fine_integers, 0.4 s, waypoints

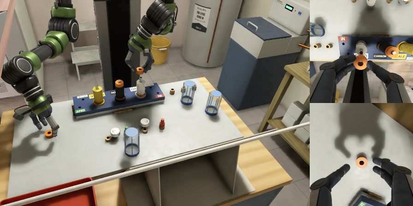R 567 -363 51, 0 0 -100, -77 -64 0, 53, tips 0 -36 145, 12 34 147, -12 34 147. L 421 11 174, 0 0 -100, 0 -100 0, 23, tips 0 20 145, 12 -21 146, -12 -20 146. Base. Camera 1239 -172 722, -72 23 -66, 26 96 5
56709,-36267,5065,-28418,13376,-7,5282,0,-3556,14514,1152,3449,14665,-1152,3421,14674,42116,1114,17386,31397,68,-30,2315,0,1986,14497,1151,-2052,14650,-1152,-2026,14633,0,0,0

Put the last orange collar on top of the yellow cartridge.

56775,-36232,3484,-28357,13500,11,4110,0,-2946,14517,1151,2765,14670,-1151,2737,14679,43518,1120,16824,31675,69,127,842,0,1286,14300,1151,-1375,14458,-1151,-1348,14445,1,2,0
